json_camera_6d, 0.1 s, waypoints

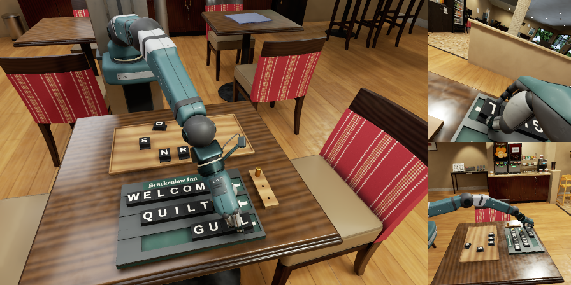R 60 189 623, 36 73 59, 6 61 -79, 21, tips 17 22 124, 15 71 125, 7 44 64. Camera 1328, 1 -78 -62
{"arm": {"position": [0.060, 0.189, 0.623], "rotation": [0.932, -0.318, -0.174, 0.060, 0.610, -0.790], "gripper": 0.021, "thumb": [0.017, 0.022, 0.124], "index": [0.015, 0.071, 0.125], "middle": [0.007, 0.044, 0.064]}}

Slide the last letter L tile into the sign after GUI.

{"arm": {"position": [0.031, 0.194, 0.618], "rotation": [0.938, -0.305, -0.164, 0.060, 0.610, -0.790], "gripper": 0.011, "thumb": [0.015, 0.027, 0.123], "index": [0.016, 0.065, 0.125], "middle": [0.007, 0.045, 0.064]}}
